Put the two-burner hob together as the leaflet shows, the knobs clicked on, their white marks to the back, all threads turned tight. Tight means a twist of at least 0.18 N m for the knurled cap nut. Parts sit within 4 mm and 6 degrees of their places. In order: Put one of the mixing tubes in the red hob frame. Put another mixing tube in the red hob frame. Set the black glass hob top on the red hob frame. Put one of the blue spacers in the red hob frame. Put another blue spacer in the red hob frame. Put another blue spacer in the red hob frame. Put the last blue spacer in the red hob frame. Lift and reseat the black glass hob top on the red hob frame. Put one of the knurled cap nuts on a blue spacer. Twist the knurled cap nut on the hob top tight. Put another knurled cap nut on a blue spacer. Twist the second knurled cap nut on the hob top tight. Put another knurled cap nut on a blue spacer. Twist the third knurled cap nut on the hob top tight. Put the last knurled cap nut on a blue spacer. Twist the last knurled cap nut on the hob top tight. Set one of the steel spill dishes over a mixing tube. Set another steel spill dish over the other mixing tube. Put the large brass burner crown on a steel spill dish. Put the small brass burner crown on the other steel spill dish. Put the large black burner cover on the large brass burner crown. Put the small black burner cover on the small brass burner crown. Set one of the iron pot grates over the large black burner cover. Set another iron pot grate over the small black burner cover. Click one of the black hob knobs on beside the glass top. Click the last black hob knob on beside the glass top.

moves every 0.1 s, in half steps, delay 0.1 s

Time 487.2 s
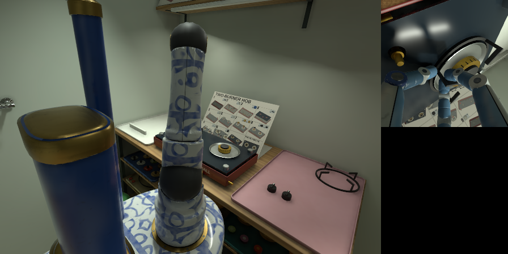C522 R502607477502579561500439579011t500477645i508504646m492504645e499498382

Rt500501500
Ri505503501m495503501
R500496497t500499501i510506501m490506501
R500488490t500499501m491506501
R499476487t500500501
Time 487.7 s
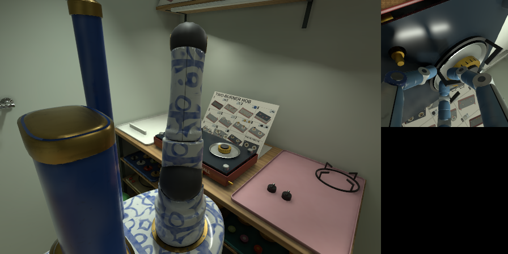C522 R502606476502579561500439579025t500477646i517509646m483509646e499497381

R499460487m497502501
R501456488
R500462490
R499474494
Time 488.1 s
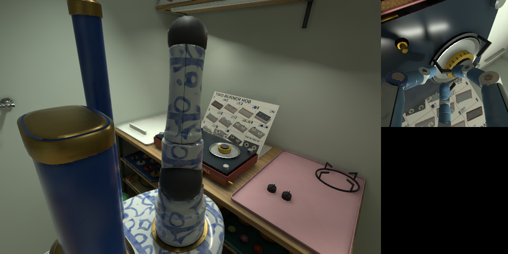C522 R502597473502579561499439579029t500477647i520511646m481511647e498495372

hold
R502498501
hold
hold
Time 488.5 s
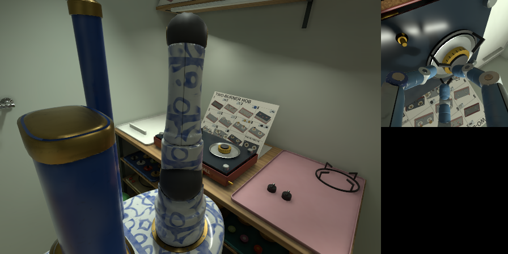C522 R502596473502579561499439579029t500477647i520511646m481511647e498494371

R505478496
R515462493500502500500
R539472487496512502500
R563492481491522506500
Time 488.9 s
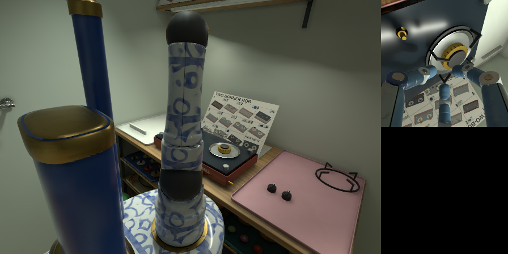C522 R505591472503579561501439579029t500477647i520511646m481511647e499493367

R579504476490526507500
R586508471489526505500
R588508470489526505500
R590508471492528504500
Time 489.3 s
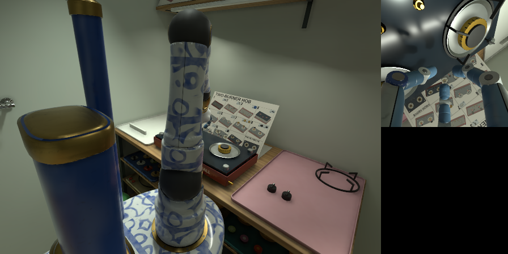C522 R523592466510584554519446582029t500477647i520511646m481511647e501493367

R589508473493528503500
R588510470492528501500
R588510470493528503500
R587508472493528503500
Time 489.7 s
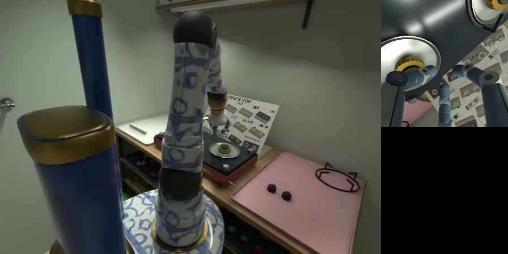C522 R543594460518587546538451578029t500477647i520511646m481511647e504494369

R587508472494528501500e508508523
R587508472496528499500
R587508472496528499500
R590508471497530498500
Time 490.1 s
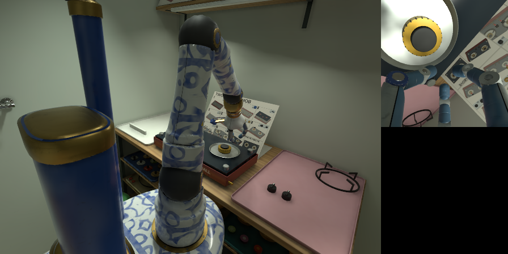C522 R562596453526589537555455570029t500477647i520511646m481511647e507496374

R590508471497530498500
R586508471497528498500
R586510471498528496500
R587508472499530494500
